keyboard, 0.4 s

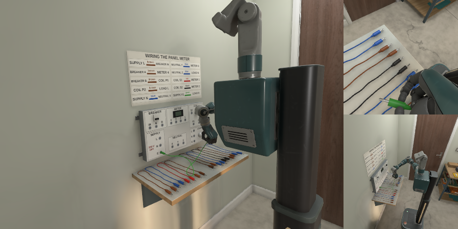R 202 355 1071, -29 85 43, 81 46 -36, 1, tips 18 34 106, 20 56 108, 7 46 62, -10 43 55, -23 42 51. Base. Camera 474, -1 15 99, 100 6 0

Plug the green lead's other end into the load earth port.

> a2 f14 w55 i4 q23 l1 x1 thumb 1 4 -2 index 0 -3 -2
